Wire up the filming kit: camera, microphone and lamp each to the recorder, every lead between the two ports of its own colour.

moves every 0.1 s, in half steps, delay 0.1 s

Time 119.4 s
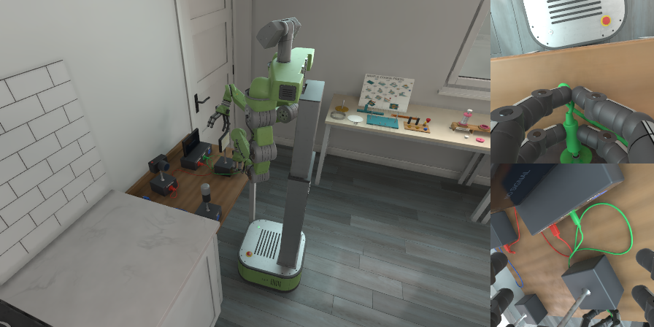C537 R455725646467583454568554549112t518436647i518564647m482564647r482436646e532695626 L492770592503600499451500413000t519506648i518493648m482489645r482512645e516719521

L492498502
L492498502
L491498504
L488498504
L486498503
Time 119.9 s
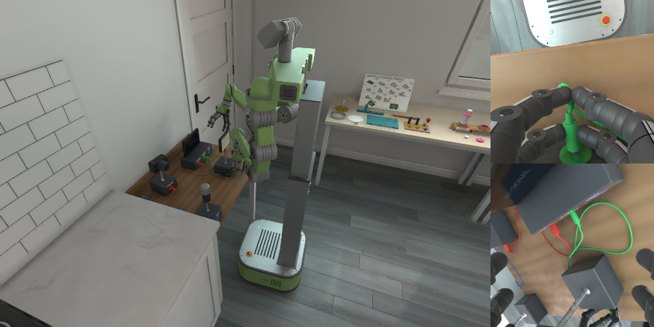C537 R456724646467583454568554549112t518436647i518564647m482564647r482436646e532695626 L491770592503600498451500413000t519506648i518493648m482488645r482511645e516719522

L488498504
L488496504
L488496504
L488498504
Lm500532481
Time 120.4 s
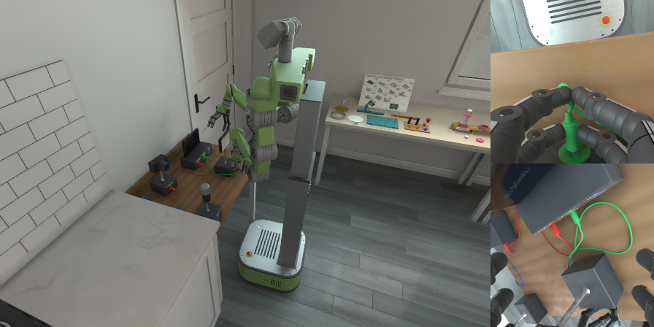C537 R456724646467583454568554549112t518436647i518564647m482564647r482436646e532695626 L491770592503600498451500413000t519506648i518493648m482488645r482511644e516719522

hold
hold
hold
hold
L488496504
L485496505
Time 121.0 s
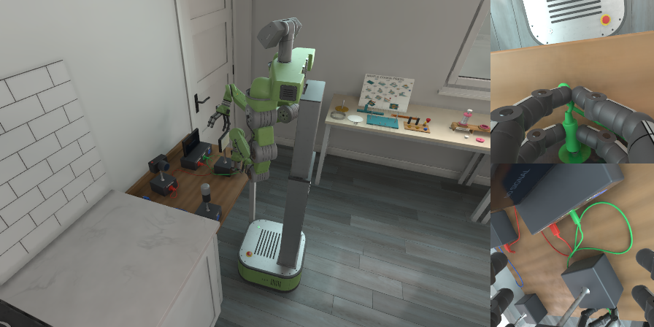C537 R456724646467583454568554549112t518436647i518564647m482564647r482436646e532695626 L490770592503600498451500413000t519506648i518493648m482488645r482511644e516719522

L485496505
L485496505
hold
hold
hold
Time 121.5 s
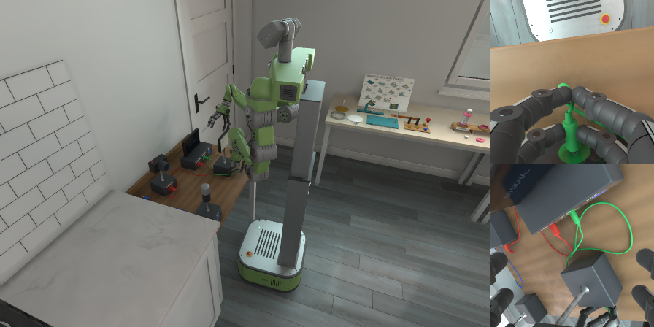C537 R456724646467583454568554549112t518436647i518564647m482564647r482436646e532695626 L489769592503600498450500413000t519506648i518493648m482488645r482511645e515719523

R497510493501502498500
R497522486503506495500
R499544471505510489500
R502564459507512478500
R508580442509512463500
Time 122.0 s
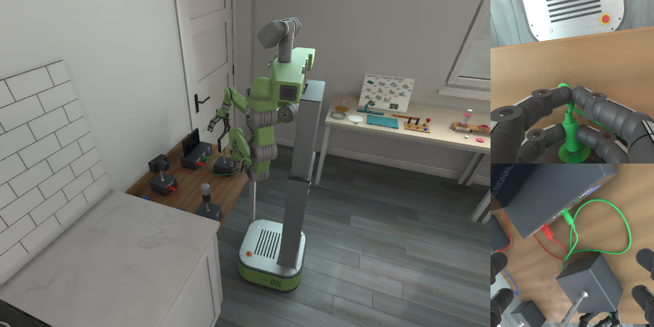C537 R456732641470586458574549546112t518436647i518564647m482564647r482436646e533697624 L489769592503600498450500413000t519506648i518493648m482488645r482511645e515719523

R516592430509512451500
R520596427508510446500
R520590430509510449500
R518576441511506460500
R517562454513502472500
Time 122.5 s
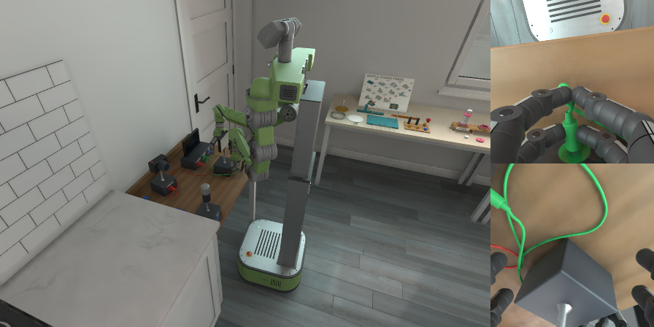C537 R462756623508594468591506541112t518436647i518564647m482564647r482436646e531701619 L489769592503600498450500413000t519506648i518493648m482488645r482511644e515719523

R513542472509502486500
R510526488503500495500
R505512496
R500504500
hold
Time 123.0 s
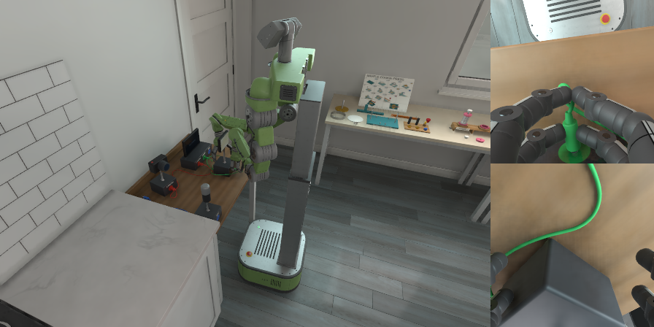C537 R465765618517595473591495540112t518436647i518564647m482564647r482436646e529703618 L489769592503600498450500413000t519506648i518493648m482488645r482511644e515719523

hold
hold
hold
R497500501
R497502501
R497502501
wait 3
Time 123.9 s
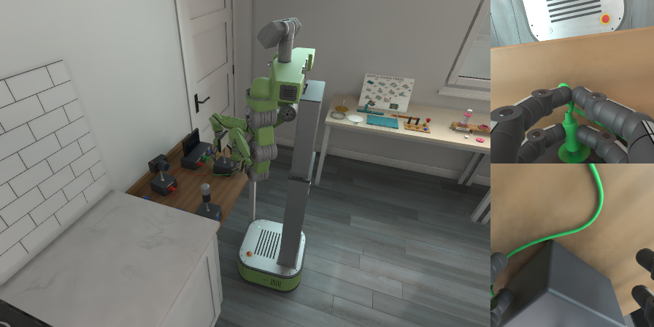C537 R465765619516595473591496540112t518436647i518564647m482564647r482436646e529703618 L489769592503600498450500413000t519506648i518493648m482488645r482511644e515719523

R508510495 L490496505
R517518492 L488496504
R513514494 L485498505501500503500
Rr500503501 L485498505501502503500
R502506497r500506502
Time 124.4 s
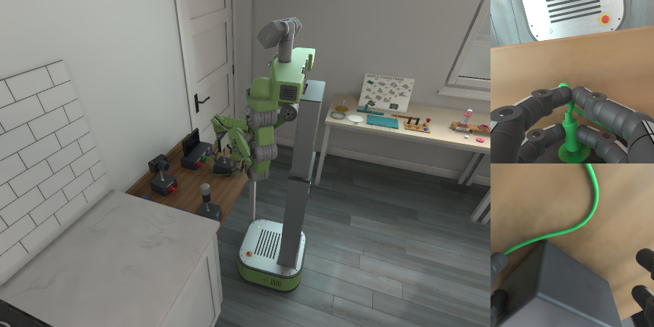C537 R467767618516595473592496540112t518436647i518564647m482564647r482431645e531704617 L489769592504600498450500413000t519506648i518493648m482488645r482511644e515719523

hold
Rr500508503
Rr500509503
Rr500509503
R504506498r500510503 L487496506504498505500
R505506496r500511503 L486496508505498508500
R506508494 L484496507505500508500
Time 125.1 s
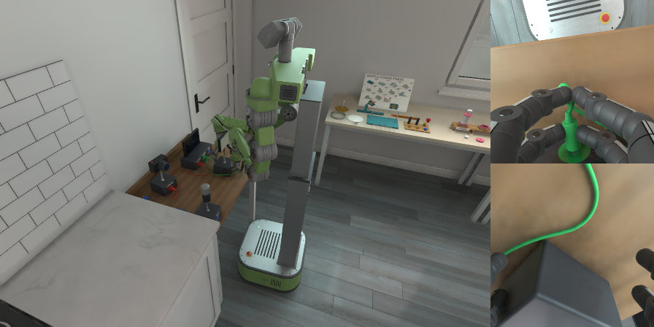C537 R467767618515595472592497539112t518436647i518564647m482564647r482432646e532705617 L489770592503600499450500413000t519506648i518493648m482488645r482511644e515719523

Rr500513503 L482496505505500508500
R508508495 L481496507
Rr500514503
R508508495r500515504
Rr500516504 L487496506
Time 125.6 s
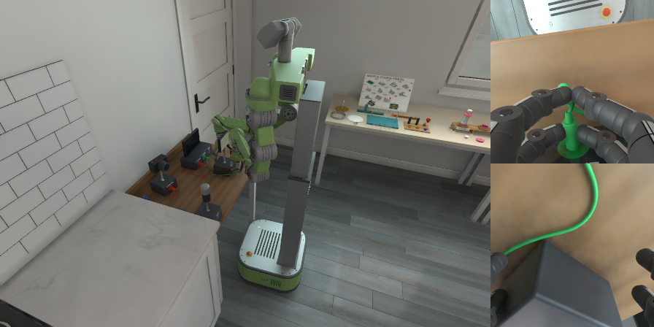C537 R467767618515595472592497539112t518436647i518564647m482564647r482432645e532705617 L488769593500600500450500413000t519506648i518493648m482488645r482511645e516719522

Rr500517504
Rr500518504
R506508494t500502500i500498500m500498500r500511503 L488496504t499472483m500531482
R502506494t500508500i500492500m500492500r500505502 L491496504t500483489i500527483m500521488r500480489
R499504494t500511500i500488500m500488500r500504502 L494498501t500504497i500501495m500501498r500500499
R493502496t500509500i500488500m500488500r500503501 L497500501t500520499i500482499m500486501r500515502
R488498497t500506500i500488500m500488500 L501500498t499522500i500477500m500484502r500518502
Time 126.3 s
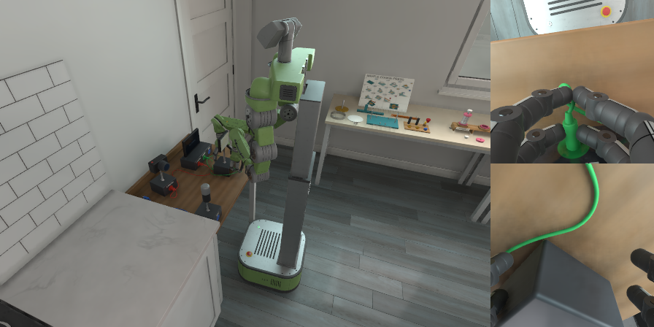C537 R467767618515595472592497539098t518443647i518557647m482557647r482431646e532705617 L488769593500600501450500413000t519508647i518493647m482487645r482512645e516719522

R488490500500496500500t500504500i500488500m500488500 Lt499519500i500478501m500484502r500517502
R486476500500496504500t500504500i500488500m500488500 Lt500506500i500491500m500493501r500507501
R471458501494494513500t500505500i500490500m500490500 Li500498500m500498500
R461446502490492520500t500506500i500495500m500495500 L504500498t500498500m500501500r500499500
R474462500491494514500t500507500i500497500m500497500 L504500498
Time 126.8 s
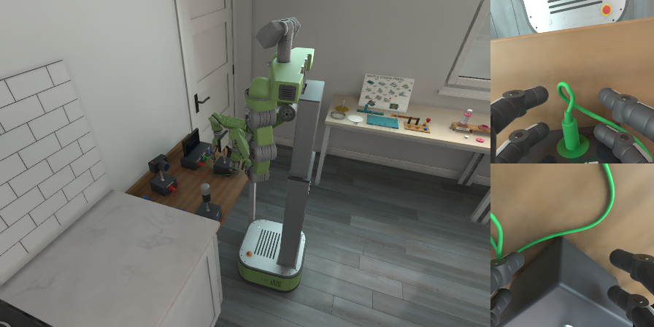C537 R462762618513595471591501542072t518451647i518539647m482539647r482434646e529703618 L488770593499600501450500413042t519529646i518471646m482471647r482529647e516719521

R491488499497498505500t500507500 L504498498
Rt500507500 L504494498
R501498498t500504500i500499500m500499500 L504490498
Rt500500499r500502501 L506482499
Rt500506499i500489498m500489498r500513502 L505474496
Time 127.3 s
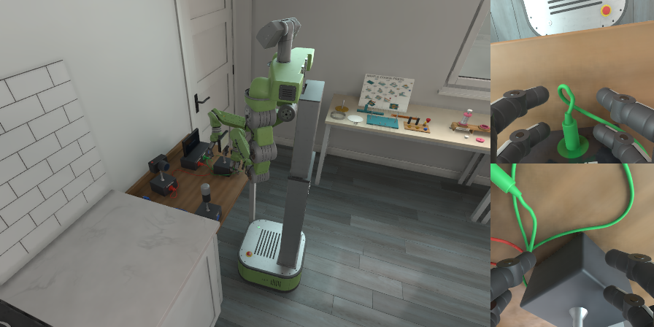C537 R458758618508594468589508544059t518462647i518537647m482537647r482434646e528702618 L489769592499600501450500413040t519528646i518472646m482472647r482528647e516719521

Rt500502500i500499500m500499500r500503500 L504470490497500501500
Ri500502500m500502500r500505499 L502474482493502503500
Rr500507499 L495474459483506508500
Rr500511499 L487474430474510512500
Rr500512500 L475478404465510518500
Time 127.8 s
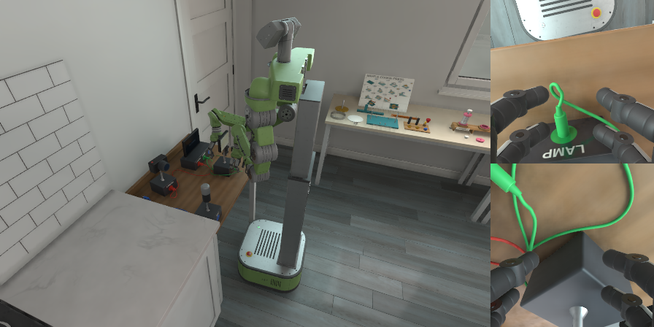C537 R458758618508594468589508544055t518464647i518535646m482535646r482443647e528702618 L489761587496600495448494415040t518528646i518472646m482472647r482528647e516717520

Rr500512500 L463484387460510522500
Rr500513500 L450486384457510523500
Rt500507499i500490499m500490499r500509500 L439484386460508522500
Rt500516497i500478495m500478495r500519498 L427480395464504520500
Rt500499500i500502500m500502500r500503500 L417478403467500519500
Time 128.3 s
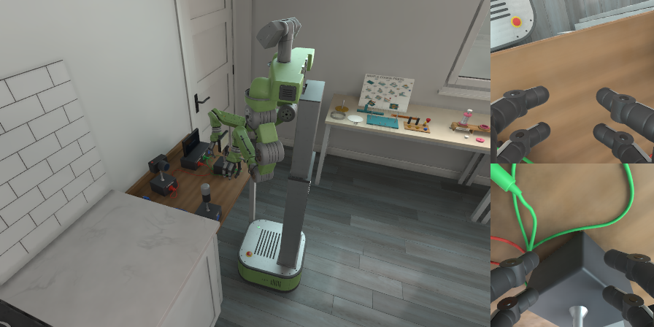C537 R458758618508594468589508544056t518464647i518536646m482536646r482460646e528702619 L479757561479592466445461426040t518528646i518472646m482472647r482528647e520709510

L410472410473496516500
R495494497498498503500 L407466415478494512500
R467464481494494520500 L404458416482492510500
R436432462491492537500 L406454417484490507500
R428422438494494543500 L411446416488488504500
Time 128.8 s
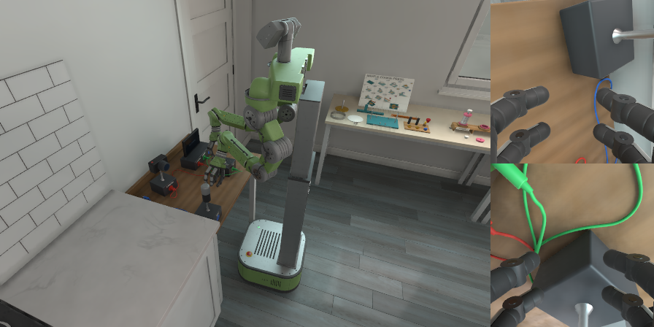C537 R454755616502594466588514546055t518465646i518535646m482535646r482465646e527702618 L452748533470577444454437438040t518528646i518472646m482472647r482528647e523708512

R432428420498498541500 L417440415493486500500
R443434403501500536500 L424434410497486498500
R451438394504502528500 L433430404499486497500
R463446387503500518500 L443428398502486494500
R472450383 L453428395505486492500
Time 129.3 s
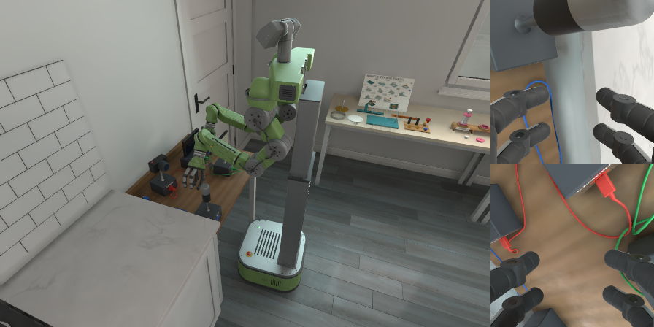C537 R438737597474590464577541548055t518464646i518536646m482536646r482464646e527704614 L433733512478575437460434436040t518528646i518472646m482472647r482528647e513706521

R484454379500496500500 L463430389507488493500
R495458376502496494500 L476434384509490494500
R511460374501496491500 L491440379512494496500
R521464376500498488500 L503446375514498497500
R530466377503500488500 L517454371514502500500
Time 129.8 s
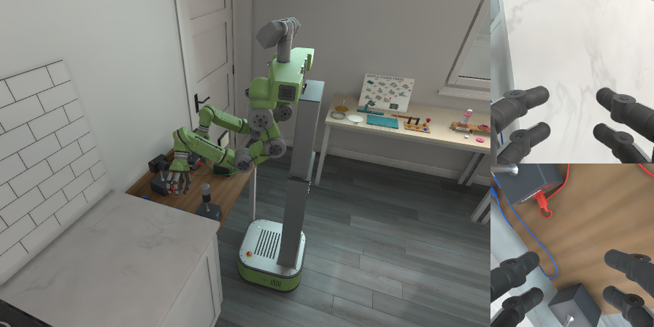C537 R433724560474590466576541551055t518464646i518536646m482536646r482464646e516699604 L423714479491581442463444426040t518528646i518472646m482472647r482528647e498698518

R536468379503500488500 L529464372515504502500
R542468377503500488500 L538470372514508504500
R544470381503502488500 L546474378515510507500
R545474387503504488500 L552478384512512510500
R545478391503504488500 L554480392511512512500
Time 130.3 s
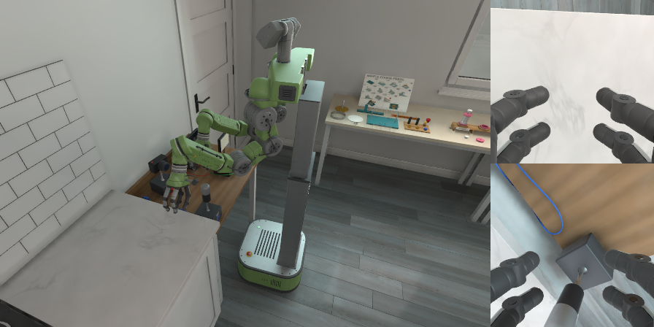C537 R443716526485594470580530552055t518464646i518536646m482536646r482464646e509690587 L431706445487589456460455420040t518528646i518472646m482472647r482528647e494693505

R537484407500502488500e489460443 L548482412508512510500
R529490428500502493500 L542484434506510509500
R519498455499500494500 L528488459503506507500
R510506476 L518492478502504504500
L509492494
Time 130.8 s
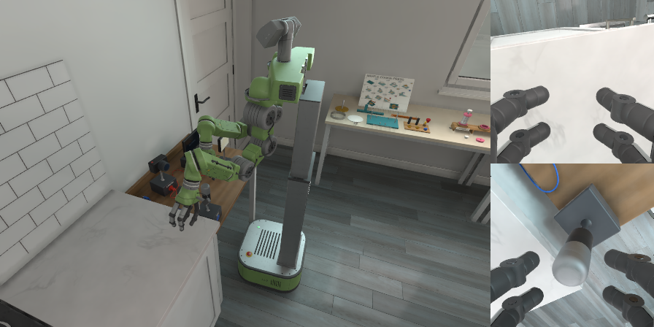C537 R452713503493596473584520550055t518464646i518536646m482536646r482464646e507681573 L442702423475591466456458420040t518528646i518472646m482472647r482528647e496690494

R502500501 L504496500
hold
hold
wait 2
R503498502
R505496503 L502498504
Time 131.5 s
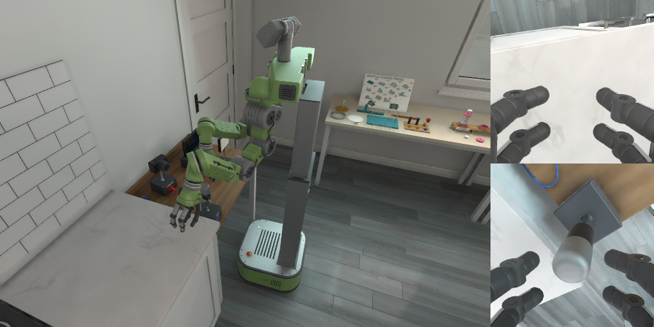C537 R452714502493596472584521550055t518464646i518536646m482536646r482464646e506681572 L443701422475591466455458421040t518528646i518472646m482472647r482528647e496690493

hold
hold
hold
R501512498
R500526493500498500500
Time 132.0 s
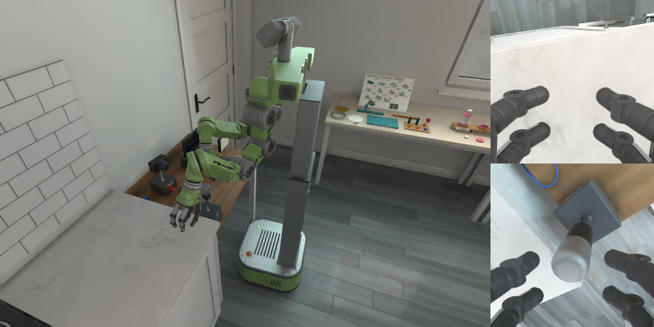C537 R453713502493596472584521550055t518464646i518536646m482536646r482464646e507681572 L443701422475591466455458421040t518528646i518472646m482472647r482528647e497690493

R499536490
R497542489
R499548487
R500546488e498524492
R501536491e499518494
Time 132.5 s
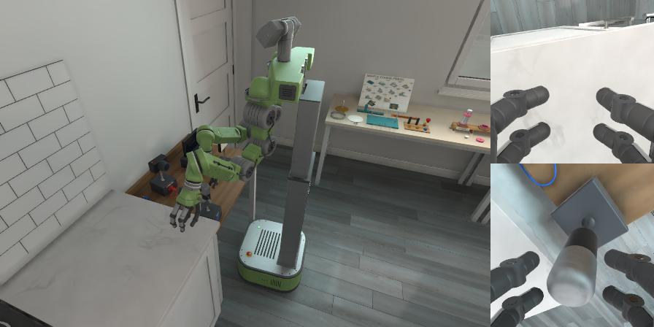C537 R452724499494596472583520551055t518464646i518536646m482536646r482464646e506684571 L443701422475591466455458421040t518528646i518472646m482472647r482528647e497690493

R502526494
R502512497
hold
hold
hold
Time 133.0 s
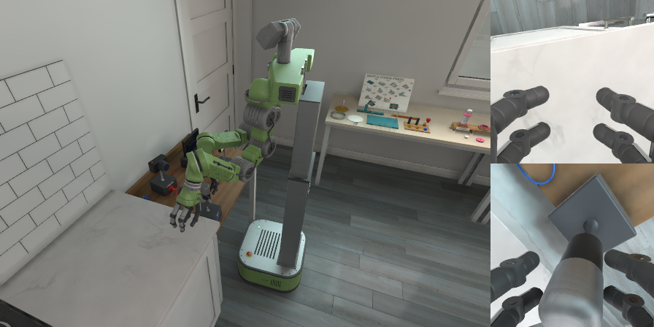C537 R451730497494596472583520551055t518464646i518536646m482536646r482464646e506687571 L443701422475591466455458421040t518528646i518472646m482472647r482528647e496691492

Rt500505500i500495500m500495500r500505500
hold
Rt500505500r500505500
Rt500505500i500495500m500495500r500505500
Rt500505500i500495500m500495500r500505500
Rt500505500r500505500
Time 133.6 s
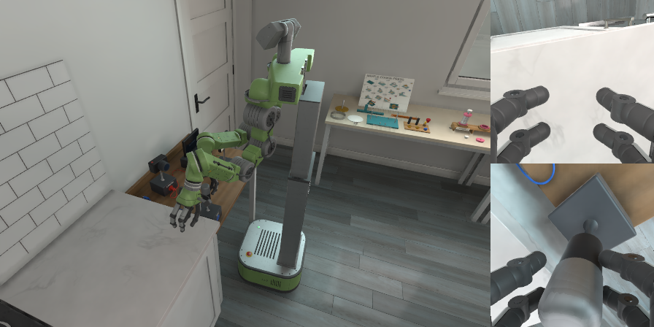C537 R451730497494596472583521551043t518471646i518530646m482530646r482471646e506687571 L443701422475591466455458421040t518528646i518472646m482472647r482528647e496691492

Rt500505500i500501500m500496500r500505500
Rt500505500i500501500m500496500r500505500
Rt500504500m500496500r500505500
Rt500504500m500496500r500505500
Rt500504500m500501500r500505500
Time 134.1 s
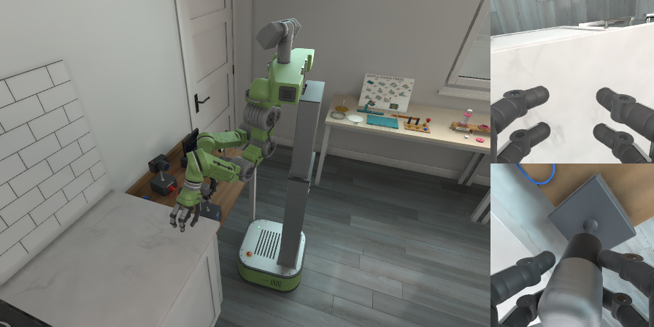C537 R451730497494596472583520551035t518479646i518530647m482525646r482478646e506687571 L443701422475591466455458421040t518528646i518472646m482472647r482528647e496691492

Rt500504500m500501500r500505500
Rt500504500r500505500
Rt500499500r500505500
Rr500505500
Rt500507498i500490498m500490498r500509497
Rt500520492i500473491m500473490r500525487
Rt500528486i500461483m500461481r500536477
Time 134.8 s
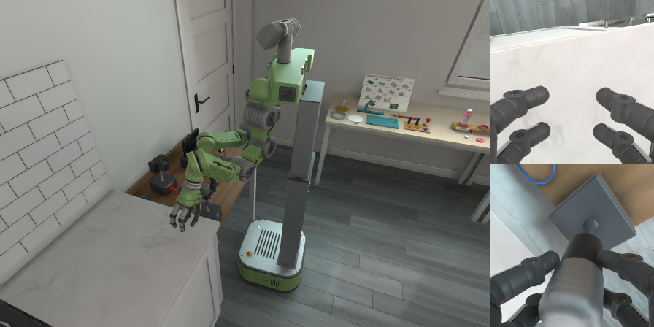C537 R451730497494596472583521551031t518482646i518530646m482525647r482485647e506687571 L443701422475591466455458421040t518528646i518472646m482472647r482528647e496691492

Ri500462483r500536477
Rt499528484i500458480m500461478r500539474
Rt499531481i500454475m500458474r500543469
Rt499534479i500451471m500454470r500546465
hold
